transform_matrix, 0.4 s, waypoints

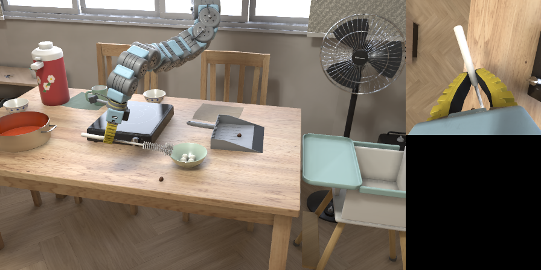R 714 -223 151, 11 -30 -95, -94 -35 0, 10. Base. Camera 1860 351 819, -87 -18 -46, -20 98 0
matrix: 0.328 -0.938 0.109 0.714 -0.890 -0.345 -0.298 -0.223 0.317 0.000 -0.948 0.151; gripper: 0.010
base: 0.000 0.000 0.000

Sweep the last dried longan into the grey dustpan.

matrix: 0.090 -0.995 0.038 0.728 -0.920 -0.098 -0.381 -0.284 0.382 0.000 -0.924 0.135; gripper: 0.004
